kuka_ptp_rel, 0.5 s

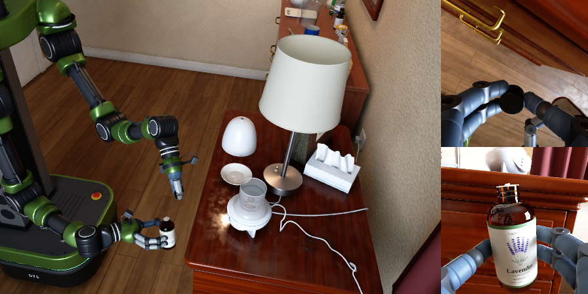R joints 25 -1 102 81 -67 3, 641 -308 653, 100 2 7, 1 -98 18, 40, tips 0 -29 145, 12 28 146, -12 28 146. L joints -33 45 80 18 -80 149, 652 -178 712, 18 -6 -98, 41 -90 13, 16, tips 0 16 143, 12 -15 145, -12 -18 146. Torso joints 259. Camera 865 -999 1596, -8 78 -62, 98 16 7

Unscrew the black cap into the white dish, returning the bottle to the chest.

R: PTP_REL {A1 -3.74, A2 6.49, A3 10.94, A4 -12.52, A5 5.66, A6 26.41}
R: GRIP(25.1)
L: PTP_REL {A1 4.69, A2 10.20, A3 -9.17, A4 2.24, A5 -4.14, A6 -13.55}
L: GRIP(0.8)
